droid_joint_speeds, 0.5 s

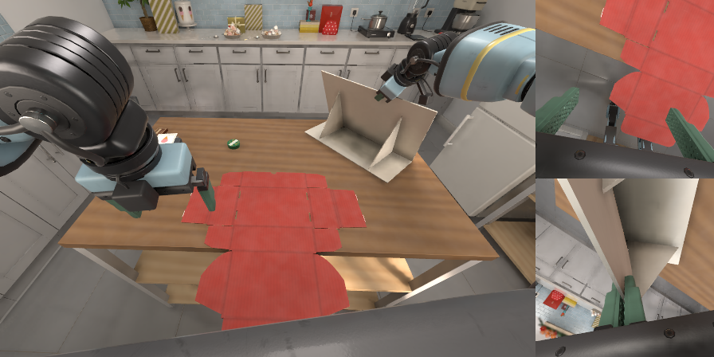R joints 125 39 -120 50 -81 45 -27, 750 -455 255, 66 -9 -74, -45 74 -50, 3. L joints 127 37 -86 128 -78 93 -89, 356 122 270, 17 0 -99, -1 -100 0, 110. Torso joints 474. Base. Head -7 46. Camera 148 -10 535, 69 -8 -72, -11 -99 0

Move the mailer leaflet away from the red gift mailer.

[-0.02, -0.01, 0.00, -0.02, 0.00, -0.01, -0.01, 1.00, 0.00, 0.00, 0.00, 0.00, 0.00, 0.00, 0.00, 0.00, 0.000, 0.000, 0.000, 0.000, 0.00, 0.00]
